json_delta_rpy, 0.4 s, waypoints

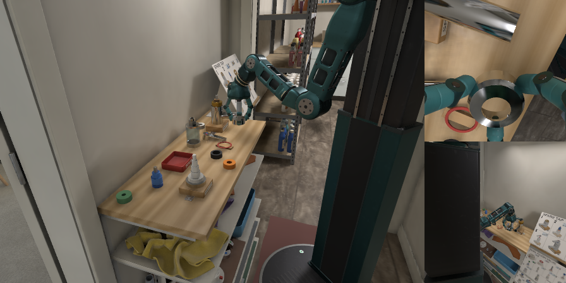R 202 -375 984, 0 0 -100, -51 86 0, 48, tips 0 -31 152, 28 16 152, -29 17 152. Base. Camera 756 523 1381, -39 -82 -43, -90 44 -3

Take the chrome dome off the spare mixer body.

{"arm": {"position": {"x": 0.8, "y": 1.2, "z": -56.6}, "rotation": {"roll": -0.3, "pitch": -0.1, "yaw": -0.7}, "grip": 0.22, "thumb": {"thumb_x": 0.0, "thumb_y": 23.6, "thumb_z": -10.2}, "index": {"index_x": -28.6, "index_y": -16.2, "index_z": -15.2}, "middle": {"middle_x": 28.7, "middle_y": -16.3, "middle_z": -15.2}}}
